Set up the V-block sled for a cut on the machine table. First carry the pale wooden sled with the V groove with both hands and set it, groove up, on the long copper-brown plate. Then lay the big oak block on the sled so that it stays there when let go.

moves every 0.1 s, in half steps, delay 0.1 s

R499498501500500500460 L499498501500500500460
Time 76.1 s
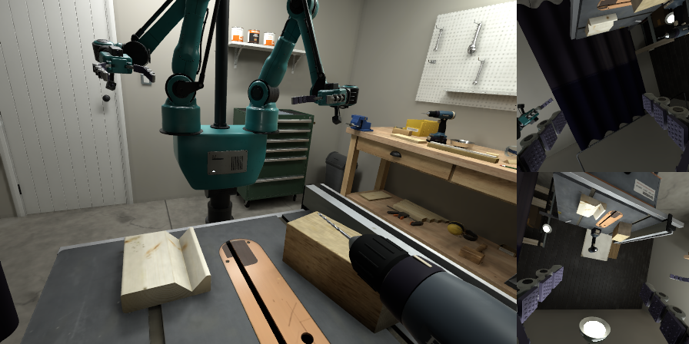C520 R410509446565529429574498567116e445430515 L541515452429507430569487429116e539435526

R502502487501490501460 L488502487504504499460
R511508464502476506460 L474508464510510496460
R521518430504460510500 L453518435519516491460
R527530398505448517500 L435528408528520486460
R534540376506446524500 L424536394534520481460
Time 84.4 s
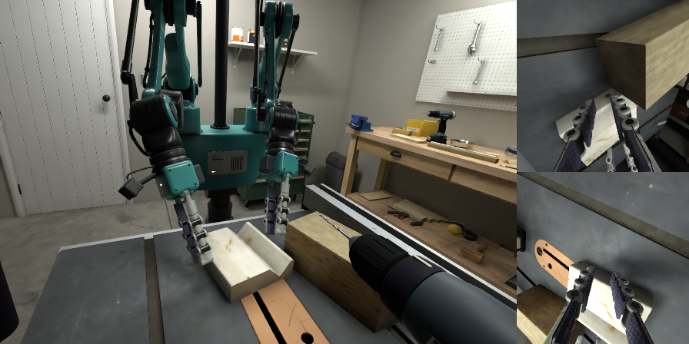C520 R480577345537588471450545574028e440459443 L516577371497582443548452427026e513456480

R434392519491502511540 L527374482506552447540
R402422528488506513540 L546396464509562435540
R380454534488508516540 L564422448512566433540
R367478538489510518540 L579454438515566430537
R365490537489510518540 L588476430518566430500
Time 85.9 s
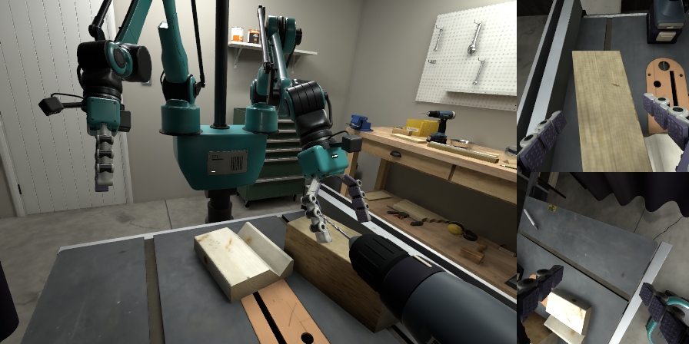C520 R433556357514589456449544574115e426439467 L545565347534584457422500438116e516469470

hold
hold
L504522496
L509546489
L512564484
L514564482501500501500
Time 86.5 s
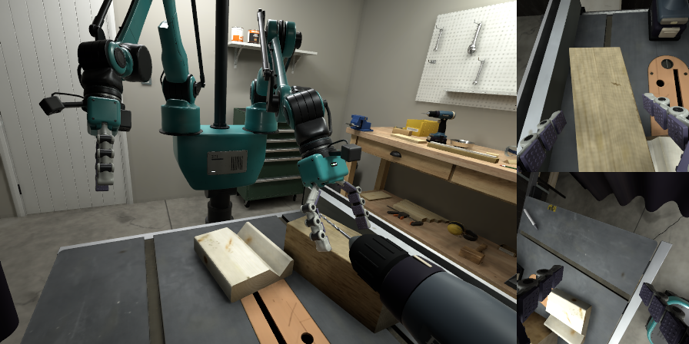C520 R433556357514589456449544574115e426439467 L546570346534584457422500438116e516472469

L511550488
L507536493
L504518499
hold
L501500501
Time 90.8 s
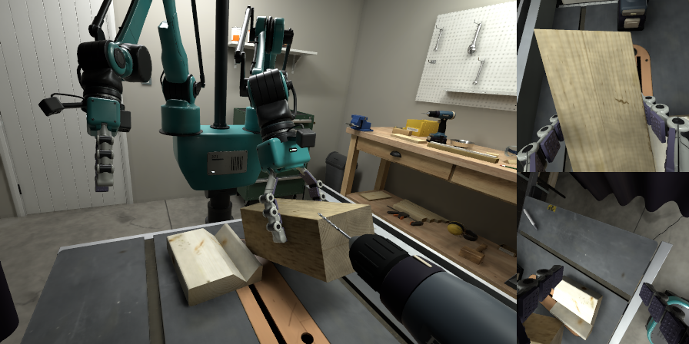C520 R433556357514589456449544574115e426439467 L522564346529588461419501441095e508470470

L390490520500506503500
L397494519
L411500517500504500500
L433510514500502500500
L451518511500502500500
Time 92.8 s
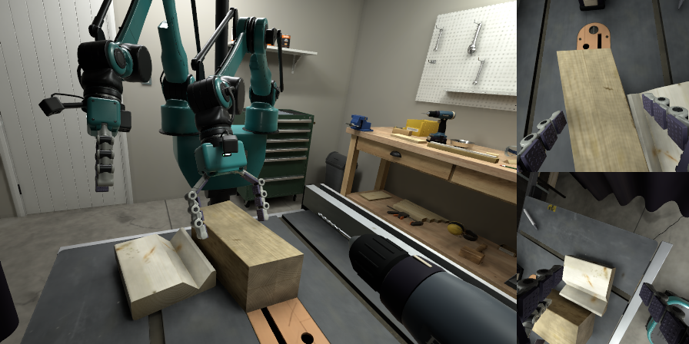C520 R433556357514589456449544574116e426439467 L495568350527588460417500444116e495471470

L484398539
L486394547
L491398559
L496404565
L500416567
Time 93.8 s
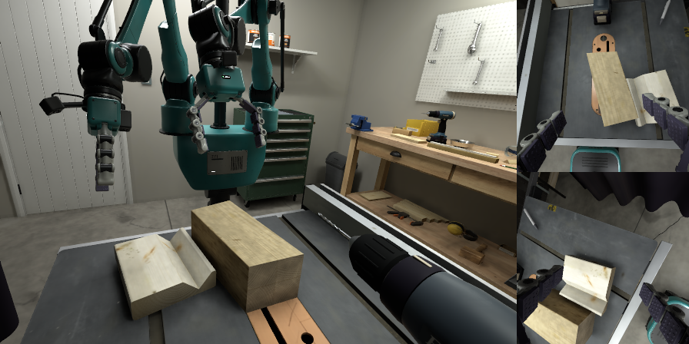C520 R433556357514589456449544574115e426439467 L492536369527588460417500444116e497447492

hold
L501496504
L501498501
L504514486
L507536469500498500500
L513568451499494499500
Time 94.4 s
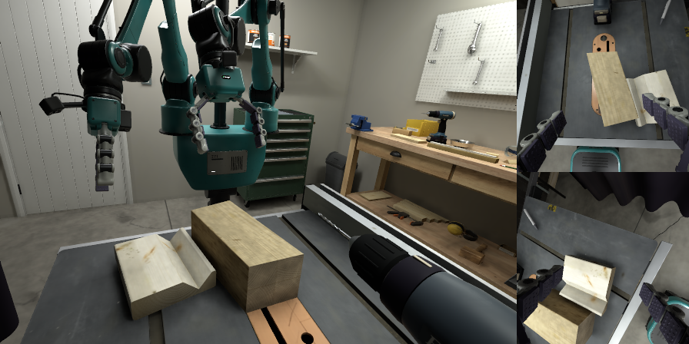C520 R433556357514589456449544574116e426439467 L492537368527588460417500444116e497447492

L513592443497492500500
L512604447497492500500
L509604459497494500500
L506590473
L505570485499498499500
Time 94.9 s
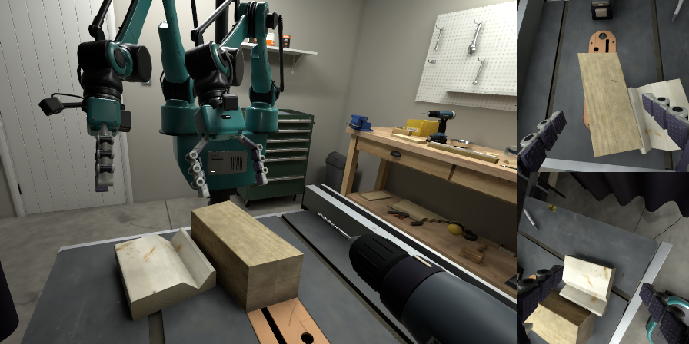C520 R433556357514589456449544574116e426439467 L494556357529587461420500440116e495460478

L503542495
hold
L501502501
hold
hold
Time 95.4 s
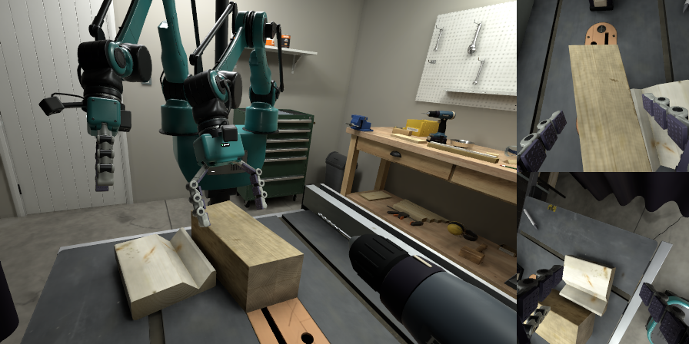C520 R433556357514589456449544574116e426439467 L494566355530587461420500439116e494467473

hold
hold
L501496501
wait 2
L506518498
L509538492
L512550489497500500500
L511550488
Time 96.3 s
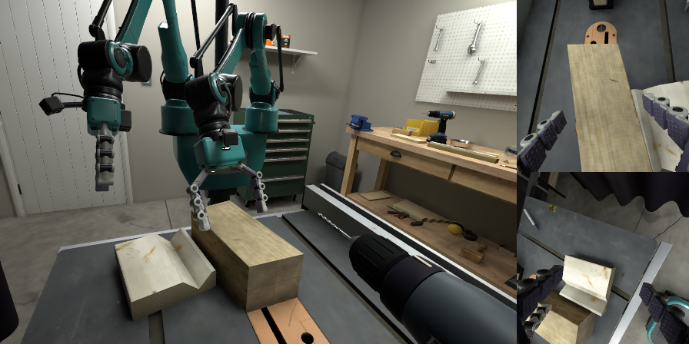C520 R433556357514589456449544574115e426439467 L495570354530587461420500439116e495470471

L509540492
L507528496
L504514499
hold
hold
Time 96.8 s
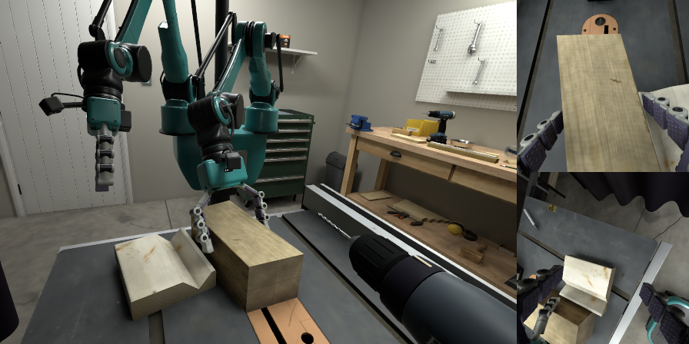C520 R433556357514589456449544574116e426439467 L497577352531586460420500439116e495475469

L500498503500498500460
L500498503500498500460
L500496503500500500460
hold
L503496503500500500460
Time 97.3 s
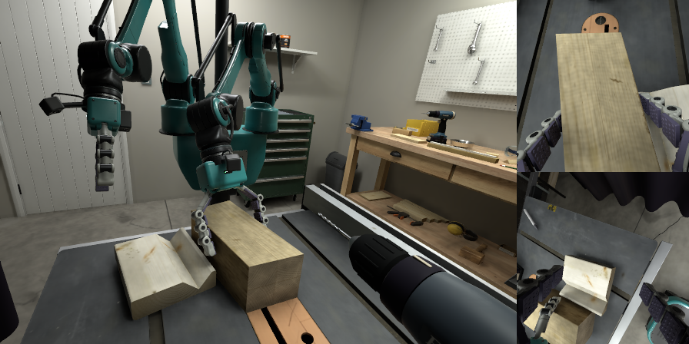C520 R433556357514589456449544574115e426439467 L497578352531586460421500439100e494475468

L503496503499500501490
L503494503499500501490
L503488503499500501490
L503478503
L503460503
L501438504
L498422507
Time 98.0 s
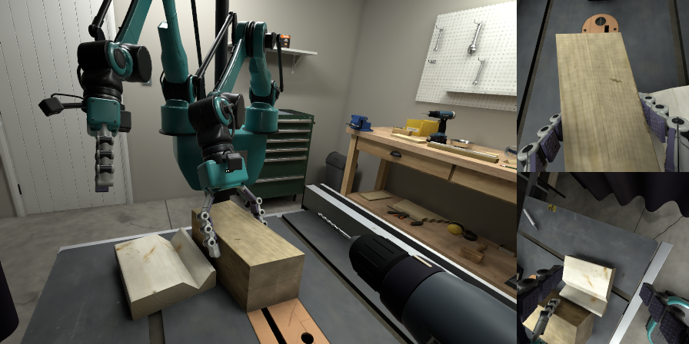C520 R433557356514589456449544574115e426439467 L497576351530587460421499439094e495474469

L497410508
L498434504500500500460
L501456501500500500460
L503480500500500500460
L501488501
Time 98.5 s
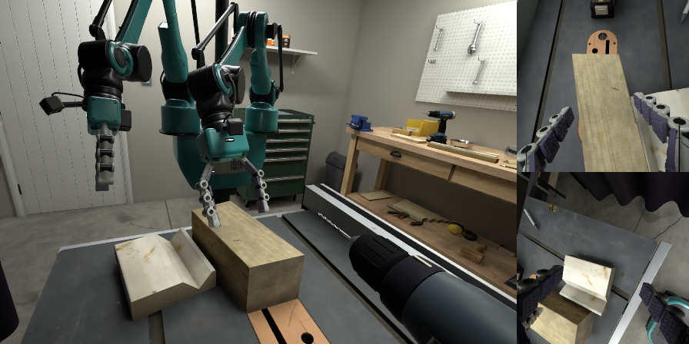C520 R433556357514589456449544574115e426439467 L497562352530587460421499439096e496467473

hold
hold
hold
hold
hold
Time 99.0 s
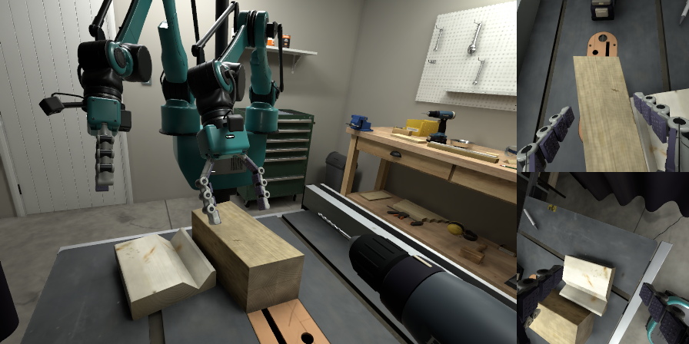C520 R433556357514589456449544574115e426439467 L497561352530586460421499439095e496466473

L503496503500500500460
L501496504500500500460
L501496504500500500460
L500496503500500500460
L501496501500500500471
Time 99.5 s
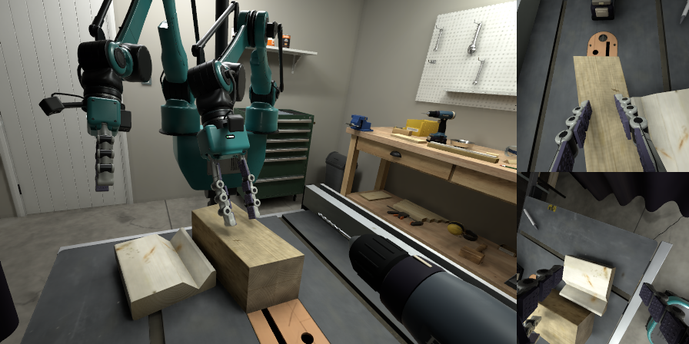C520 R433556357514589456449544574116e426439467 L497561352530587460421500439028e496466474

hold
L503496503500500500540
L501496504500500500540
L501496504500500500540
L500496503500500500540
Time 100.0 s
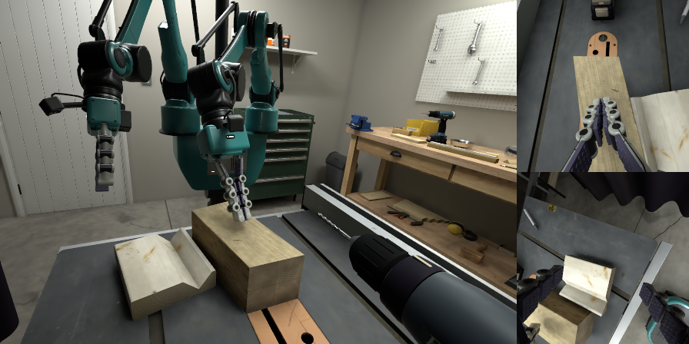C520 R433556357514589456449544574115e426439467 L497561352530587460421500439010e496466473

L501496501500500500540
L501496501499500501540
L503496503499500501540
L501496504500500500532
hold
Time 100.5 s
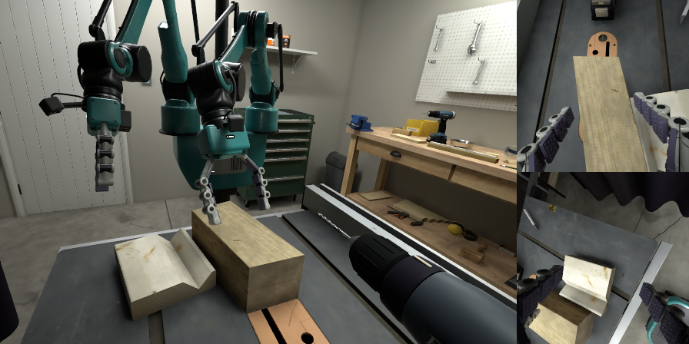C520 R433556357514589456449544574115e426439467 L497561352530587460421499439101e496466473

hold
L501500501
L503518500
L503538500
L503556497
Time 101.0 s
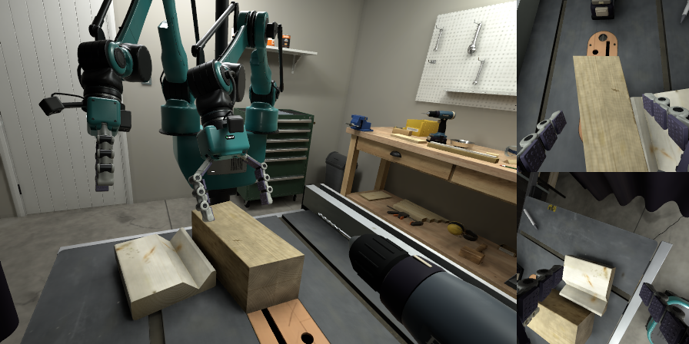C520 R433556357514589456449544574116e426439467 L497563352530587460421500439116e496468472

L503564497
L503562497
L503554500
L503538500
L501526501
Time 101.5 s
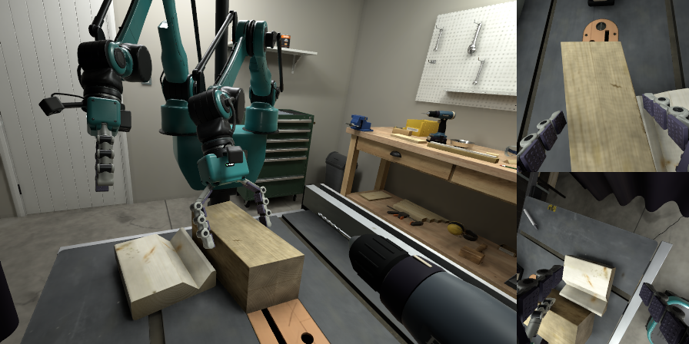C520 R433556357514589456449544574116e426439467 L497575350530587460421500439116e495474469

L501514501
hold
hold
L501496504500502500460
L501496504500502500460
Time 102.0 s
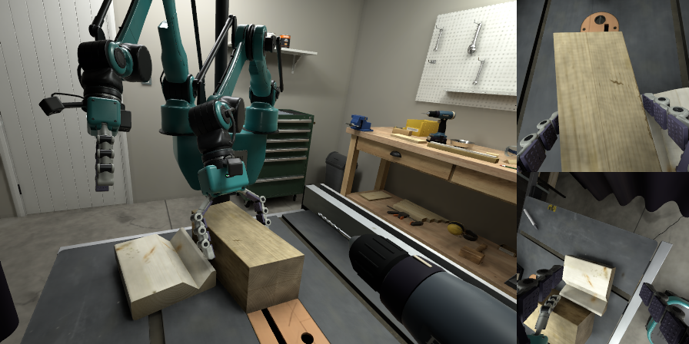C520 R433556357514589456449544574115e426439467 L497579350530587460421500439116e495477467

L501496501500500500460
L501496501500500500460
L501496501500500500460
L501496501500500500490
L501496501500500500490
L501492501500500500490
L501490501
L501484501
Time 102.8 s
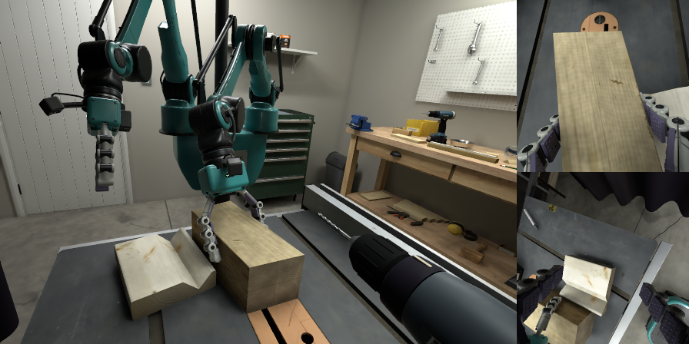C520 R433556357514589456449544574115e426439467 L497579350530587460420500440094e495477467

L501478501
L501474504
L500472506
hold
L498476507
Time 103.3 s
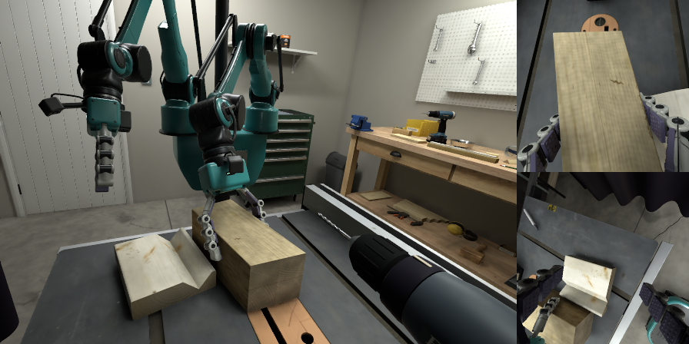C520 R433556357514589456449544574116e426439467 L498577350530587461420500439094e495476468

hold
hold
hold
hold
hold
L515486511
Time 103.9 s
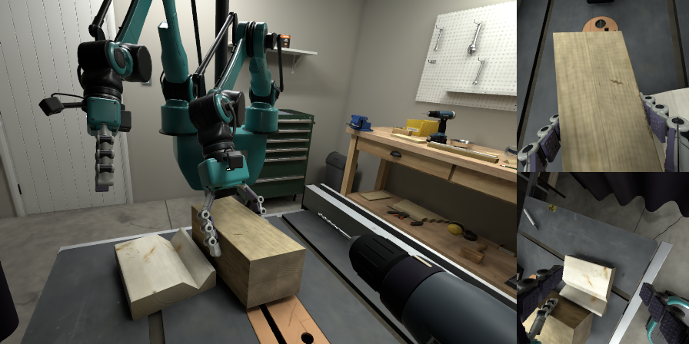C520 R433556357514589456449544574116e426439467 L497576350530587461420500440094e495475469

L532484517
L558484526499502501500
L576486531499504501500
L594488537500508500500
L600488540500512500500
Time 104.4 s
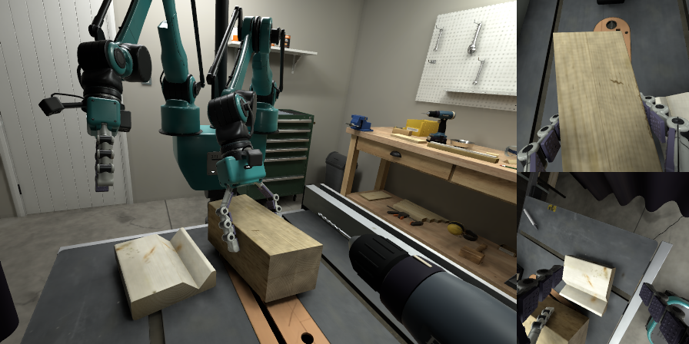C520 R433556357514589456449544574116e426439467 L507575354529587459419499441094e499471470

L604488541501514499500
L604488541500514497500
L603488540500514497500
L598488538499514499500
L587490535500510500500
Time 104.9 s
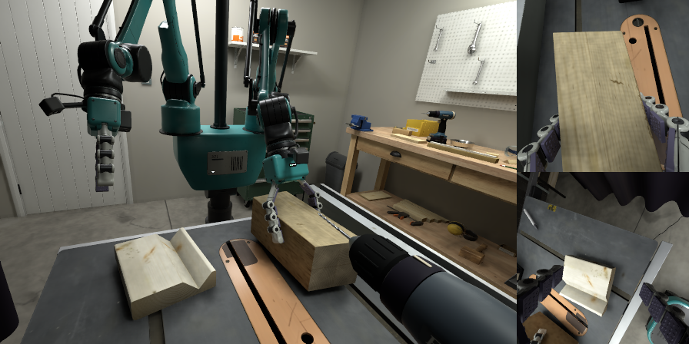C520 R433556357514589456449544574115e426439467 L529575361525587457413500451094e510463474

L575494533500508500500
L554500524
L536504519
L518502511
hold
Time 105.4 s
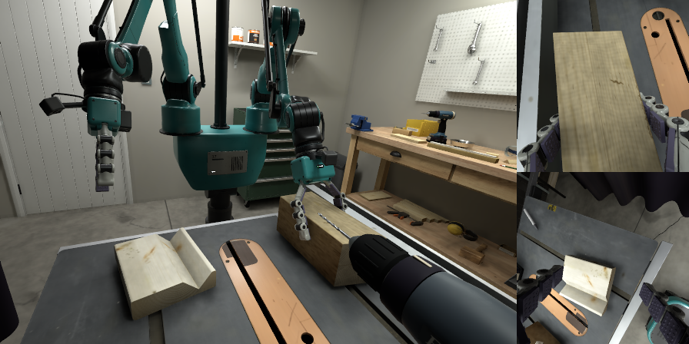C520 R433556357514589456449544574115e426439467 L542577366522587455411500455094e518461476

hold
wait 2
L500488506500502500500
L500490506
L500494506
L501504504500500500521
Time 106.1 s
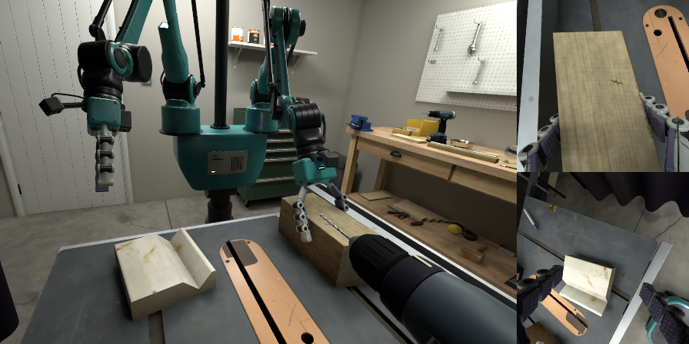C520 R433556357514589456449544574115e426439467 L543578366522587456410500455094e518462476

hold
hold
hold
hold
hold
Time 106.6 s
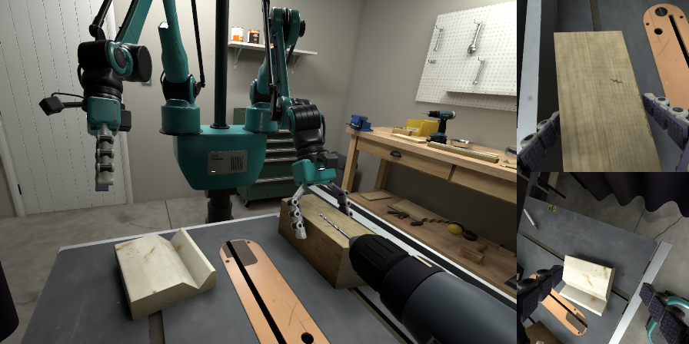C520 R433556357514589456449544574115e426439467 L543579367522587456410500455116e518463476

R503498497500500500460 L500484503
R506500489501498499460 L498460507
R510502478502496496460 L489428512499504499500
R513504467505496493460 L476400518500508497500
R515506460505494490460 L448398514505522490500
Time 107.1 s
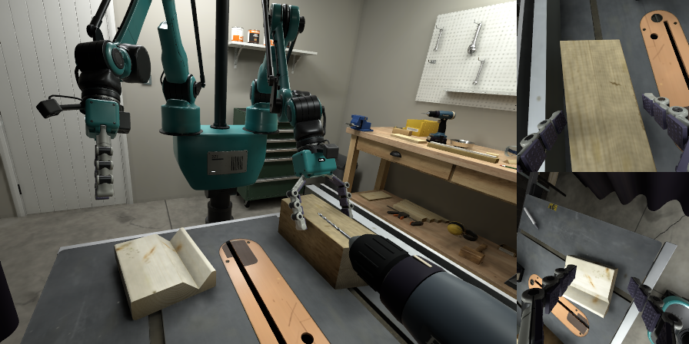C520 R434557354515589457449544574077e426440465 L542572367522587455410500456115e518459478

R518508451508492488460 L412422506511544479500
R520514447508492485460 L384458496516564470460
R522520443509490484475 L367488489519578464460
R522524446508490482500 L365506486519582461460
R518528451508490482500 L368514487521586460460
